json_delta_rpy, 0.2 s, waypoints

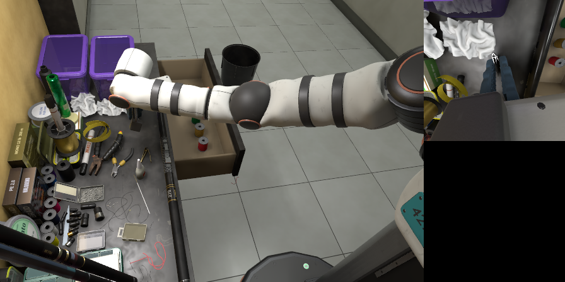R 475 -540 737, 10 -30 -95, -95 -30 -1, 11. Camera 446 64 1344, -21 -61 -77, -97 21 10

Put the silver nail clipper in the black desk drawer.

{"arm": {"position": {"x": -21.6, "y": -3.8, "z": 45.4}, "rotation": {"roll": -0.1, "pitch": 0.1, "yaw": 0.4}, "grip": 0.10}}
